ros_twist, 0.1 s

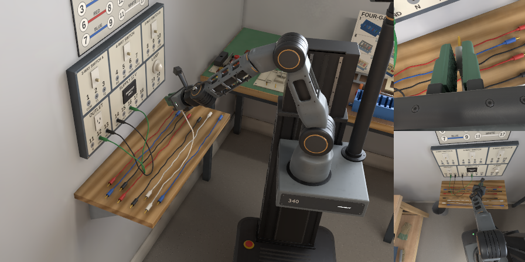R -82 -525 189, -48 -70 -52, -85 51 10, 11. Base. Camera 1388 -236 1213, -78 -10 -62, -15 99 3

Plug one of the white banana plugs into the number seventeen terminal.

twist: {linear: {x: 0.041, y: -0.138, z: -0.022}, angular: {x: 0.11, y: 0.21, z: 0.65}}
gripper: {position: 0.000}
cmd_vel: {linear: {x: 0.000, y: 0.000}, angular: {z: 0.00}}
